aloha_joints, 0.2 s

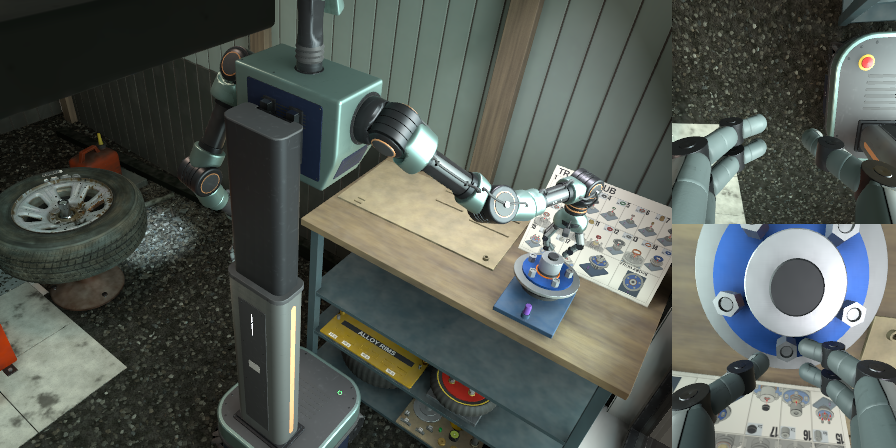R joints 33 41 51 34 -92 -125, 507 -597 999, 0 0 -100, -19 98 0, 24, tips 0 -21 145, 12 20 147, -12 20 146. L joints -32 8 73 0 -41 90, 105 329 660, -2 12 -99, -8 -99 -12, 30, tips 0 24 145, 12 -23 147, -12 -23 147. Torso joints 886. Base. Camera -906 -781 2028, 64 45 -62, 61 -79 6
[-0.563, 0.144, 1.266, 0.001, -0.723, 1.563, 0.23, 0.000, 0.024, 0.145, 0.012, -0.023, 0.147, -0.012, -0.023, 0.147, 0.573, 0.723, 0.897, 0.587, -1.601, -2.190, 0.19, 0.000, -0.021, 0.145, 0.012, 0.020, 0.147, -0.012, 0.020, 0.146, 0.886, 0.000, 0.000, 0.000]

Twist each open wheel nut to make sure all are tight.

[-0.563, 0.144, 1.266, 0.001, -0.723, 1.563, 0.24, 0.000, 0.024, 0.146, 0.012, -0.023, 0.147, -0.012, -0.023, 0.147, 0.569, 0.712, 0.865, 0.588, -1.562, -2.248, 0.19, 0.000, -0.021, 0.145, 0.012, 0.020, 0.147, -0.012, 0.020, 0.146, 0.886, 0.000, 0.000, 0.000]
